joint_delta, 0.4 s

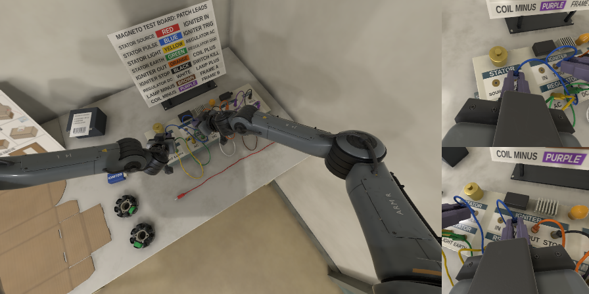R joints 69 17 -95 74 -24 -12 80, 628 82 76, 45 59 -67, 79 -61 0, 11. L joints 86 42 -123 109 -26 -55 137, 566 202 75, 75 4 -66, 5 -100 0, 11. Torso joints 427. Base. Head -3 66. Camera 219 -3 737, 40 -2 -92, -5 -100 0

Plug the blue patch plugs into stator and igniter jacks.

R493500496498495497499489 L492499499497499508497489 B500500500 E499500
